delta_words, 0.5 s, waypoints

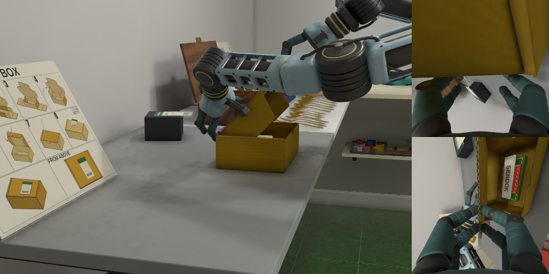R 189 93 1340, -74 63 24, 60 77 -20, 0, tips 19 -7 128, 19 6 128, -19 7 128, -19 -7 129. L 35 232 1394, 10 66 75, -63 62 -47, 71, tips 18 44 131, 19 -43 131, -19 -44 131, -19 44 131. Base. Camera 1139, 0 19 98, 100 1 0

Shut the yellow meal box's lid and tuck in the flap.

R right 16 down 22 near 6 tipaway 4 tipleft 14t500508496i500485492m500485492r500516492 L down 1 tipaway 0 close 2i500501499m500500500r500500500 B500500500
